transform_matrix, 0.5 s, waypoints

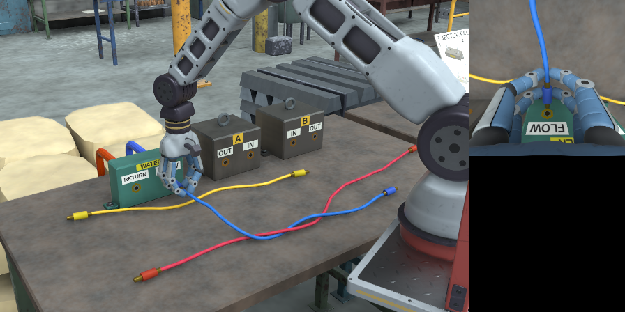R 857 31 894, -2 1 -100, 34 94 0, 5, tips 19 -10 147, 18 11 147, -18 14 146, -18 -13 146. Camera 86 911 1490, 52 -75 -40, -82 -57 -1
matrix: -0.939 0.344 -0.024 0.857 0.344 0.939 0.006 0.031 0.024 -0.003 -1.000 0.894; gripper: 0.005; thumb: 0.019 -0.010 0.147; index: 0.018 0.011 0.147; middle: -0.018 0.014 0.146; ring: -0.018 -0.013 0.146

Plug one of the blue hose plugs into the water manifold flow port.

matrix: -0.940 0.341 -0.023 0.876 0.341 0.940 0.006 0.024 0.024 -0.002 -1.000 0.895; gripper: 0.000; thumb: 0.019 0.020 0.128; index: 0.018 -0.031 0.117; middle: -0.018 -0.025 0.121; ring: -0.018 0.026 0.121
